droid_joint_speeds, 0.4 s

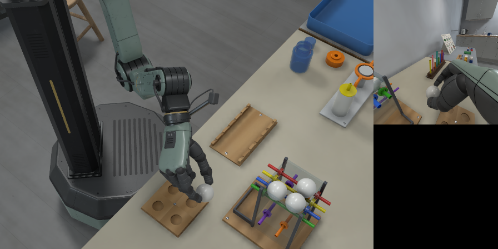R joints 67 17 118 -18 -82 61, 296 -592 920, 45 -41 -79, -55 -83 12, 22, tips 20 28 149, 20 84 151, 8 53 81, -13 50 71. Torso joints 523. Base. Camera 217 -1129 1903, 5 59 -80, 100 -9 -1

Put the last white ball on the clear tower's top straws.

[0.00, 0.58, -0.26, 0.45, -0.68, -0.40, 0.94, 0.000, 0.000, 0.000, 0.000, 0.000, 0.000, 0.000, 0.000, 0.000, 0.000, 0.000, 0.000, 0.000, 0.000, 0.000, 0.000]
